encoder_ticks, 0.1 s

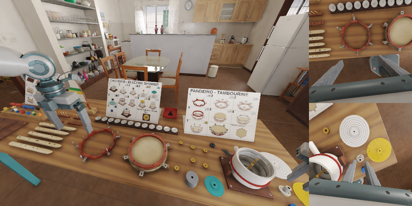R joints 85 89 -85 122 -90 89 -109, 412 -509 88, 0 0 -100, -61 -79 0, 31. L joints -12 124 17 127 118 -72 42, 419 396 237, 0 0 -100, 0 -100 0, 128. Torso joints 637. Base. Camera 141 13 582, 82 13 -55, 15 -99 0
3012,3060,1076,3439,1020,3064,809,31,1906,3455,2237,3496,3390,1229,2521,128,637,0,0,2048

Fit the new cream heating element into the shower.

3009,3059,1074,3438,1017,3059,810,31,1906,3455,2237,3496,3390,1229,2521,128,637,0,0,2048
